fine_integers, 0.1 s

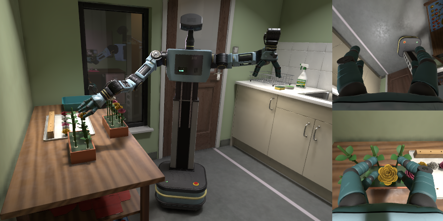R 658 -553 206, 42 -72 -56, -87 -50 0, 40, tips 19 -29 130, 19 28 130, -19 30 131, -19 -30 131. L 406 450 417, 0 0 -100, 0 -100 0, 112, tips 19 66 131, 19 -66 131, -19 -66 131, -19 66 131. Base. Camera 1769 -18 578, -95 -7 -29, -9 100 3
65787,-55259,20611,21004,-12111,11175,3995,1857,-2861,13026,1857,2754,13044,-1857,3045,13081,-1857,-2998,13104,40627,45018,41748,-31409,1,27,11170,1856,6610,13104,1857,-6607,13104,-1857,-6607,13104,-1857,6613,13102,0,0,0

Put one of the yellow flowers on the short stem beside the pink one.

65915,-55228,20058,21024,-12102,11211,3984,1857,-2913,13022,1857,2726,13038,-1857,2725,13037,-1857,-2716,13018,40623,45014,41751,-31406,0,30,11170,1856,6610,13104,1857,-6607,13104,-1857,-6608,13104,-1857,6613,13102,-1,-14,-2
